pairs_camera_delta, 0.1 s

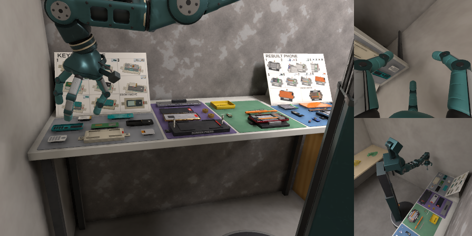R -265 -26 623, -33 90 29, -76 -7 -65, 96, tips 0 -57 152, 48 28 153, -49 28 153. Base. Camera 1198, 3 -93 -36

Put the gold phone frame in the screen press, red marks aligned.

position x=+6 y=-5 z=+14 rotation rx=+5.2 ry=-13.7 rz=-6.0 grip=+1 thumb thumb_x=+0 thumb_y=-1 thumb_z=+0 index index_x=+0 index_y=+1 index_z=+0 middle middle_x=+0 middle_y=+0 middle_z=+0 | base forward=+0 left=+0 turn_left=+0.0
